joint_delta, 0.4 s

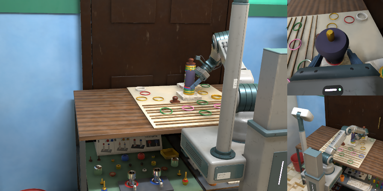R joints 7 58 -16 64 56 85 52, 694 -21 85, 0 71 -71, 100 1 1, 80. Torso joints 445. Base. Camera -997 682 599, 92 -23 -31, -23 -97 3

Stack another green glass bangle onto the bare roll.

R516499498488493517499500 B500500500
